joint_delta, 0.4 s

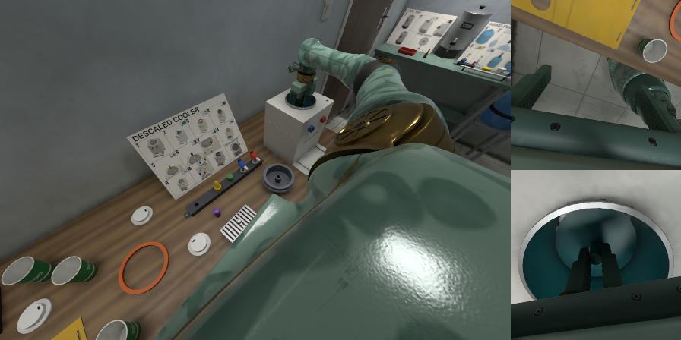R joints 40 79 -39 54 115 -100 10, 345 -709 228, 0 0 -100, -16 -99 0, 15. L joints 40 100 -33 130 131 -104 67, 301 415 347, 1 0 -100, 0 -100 0, 110. Torso joints 402. Base. Camera 89 -58 670, 36 -47 -80, -79 -61 0

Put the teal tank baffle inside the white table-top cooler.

R501500500499500499500522 B500500500
